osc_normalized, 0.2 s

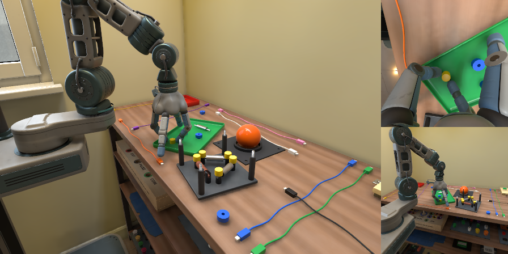R 411 -179 24, 0 0 -100, 70 -71 0, 24, tips 0 -22 157, 112 0 148, 0 22 157, -112 0 148. Base. Camera 95 -787 345, 50 78 -38, 83 -55 -3

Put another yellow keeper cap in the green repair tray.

[0.000, 0.000, 0.066, 0.000, 0.000, 0.000, 0.69, 0.000, 0.000, 0.000, 0.024, 0.000, -0.027, 0.000, 0.000, 0.000, -0.045, 0.000, -0.038, 0.000, 0.000, 0.000]
